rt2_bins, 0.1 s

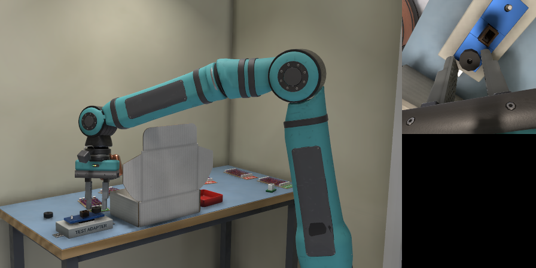R 678 -31 62, -4 17 -98, 98 22 0, 30. Camera 77 1273 498, 23 -96 -17, -97 -24 2

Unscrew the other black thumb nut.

0 128 128 128 128 128 128 254
